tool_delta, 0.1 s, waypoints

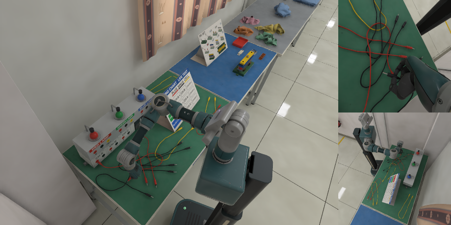R -170 1179 557, -50 85 16, 85 52 -11, 1, tips 18 35 106, 19 56 108, 7 45 62, -10 43 56, -22 42 51. Base. Camera 1249, 4 76 65, 100 -5 0

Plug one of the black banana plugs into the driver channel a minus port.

R513478520507492475499t501504498i501496498m500500500r500499501l501499501 B500500500
